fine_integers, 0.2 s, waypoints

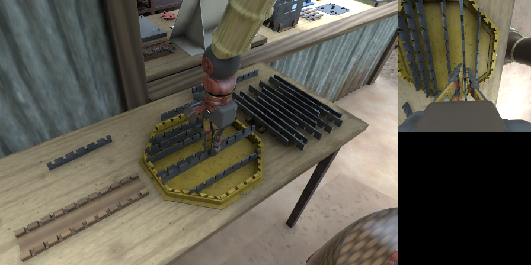R 555 52 108, 0 -1 -100, -99 -12 0, 6. Base. Camera 141 358 662, 61 -38 -69, -50 -86 3
55533,5183,10810,23486,-20843,122,555,0,0,0

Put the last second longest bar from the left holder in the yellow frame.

54845,1990,7076,23137,-21093,129,4,-1,0,1
